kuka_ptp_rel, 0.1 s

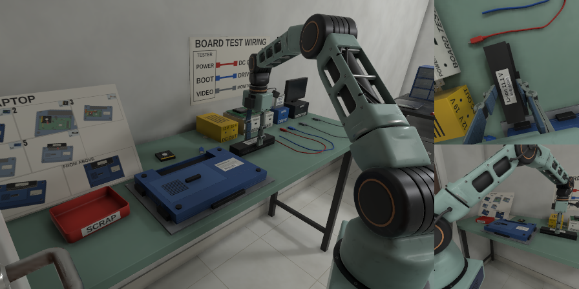R joints 50 47 5 64 -4 68 -115, 456 -459 40, 0 0 -100, -94 34 0, 50. Torso joints 231. Base. Camera 122 442 440, 44 -80 -42, -87 -49 3

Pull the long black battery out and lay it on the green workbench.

PTP_REL {A1 0.02, A2 -0.04, A3 0.01, A4 0.06, A5 0.00, A6 -0.03, A7 -0.01}
GRIP(70.0)
